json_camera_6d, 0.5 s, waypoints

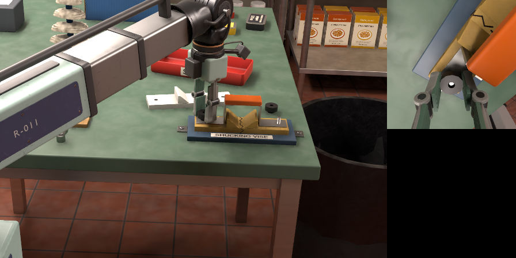R 24 -37 1377, -4 89 46, 60 39 -70, 27. Base. Camera 653, 4 -88 -46
{"arm": {"position": [0.024, -0.037, 1.377], "rotation": [0.796, -0.254, 0.549, 0.604, 0.389, -0.696], "gripper": 0.027}, "base": [0.000, 0.000, 0.000]}

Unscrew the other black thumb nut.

{"arm": {"position": [0.024, -0.038, 1.377], "rotation": [0.877, -0.193, 0.440, 0.478, 0.423, -0.770], "gripper": 0.042}, "base": [0.000, 0.000, 0.000]}
